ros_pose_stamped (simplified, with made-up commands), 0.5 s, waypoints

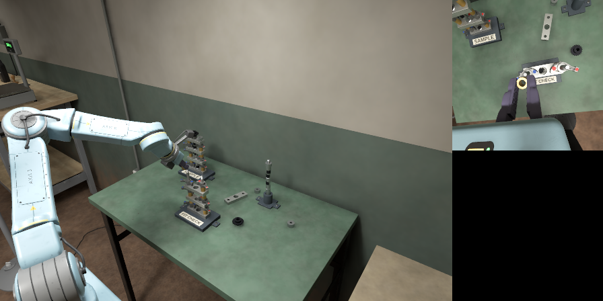R 579 129 222, 58 0 -81, 0 -100 0, 15. Base. Camera -26 -592 767, 67 58 -47, 63 -77 -5
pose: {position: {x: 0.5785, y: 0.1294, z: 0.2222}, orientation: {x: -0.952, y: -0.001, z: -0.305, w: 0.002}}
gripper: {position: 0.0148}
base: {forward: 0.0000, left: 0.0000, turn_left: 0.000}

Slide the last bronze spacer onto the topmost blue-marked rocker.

pose: {position: {x: 0.5881, y: 0.1285, z: 0.2182}, orientation: {x: -0.952, y: -0.001, z: -0.305, w: 0.002}}
gripper: {position: 0.0000}
base: {forward: 0.0001, left: 0.0000, turn_left: 0.000}
